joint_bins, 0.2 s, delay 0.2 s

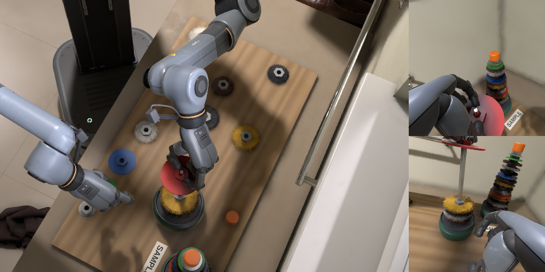R joints 42 41 -41 89 71 -59 16, 631 -80 130, -25 32 -92, 86 51 -5, 29, tips 17 15 108, 27 77 109, 6 44 75, -13 40 66. L joints 49 28 -35 96 25 -87 85, 688 68 280, 15 -38 -91, -88 -47 6, 13, tips 17 -24 108, 25 -63 109, 6 -45 66, -13 -42 58. Torso joints 664. Base. Camera 1055 -70 1463, -35 16 -92, 28 96 7

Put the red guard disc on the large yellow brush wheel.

128 128 128 128 128 128 128 76 128 128 128 128 128 128 128 128 128 128 128 128 117 128 118 121 120 146 133 25 128 128 128 128 128 128 128 128 128 128 128 128 128 128 128 128
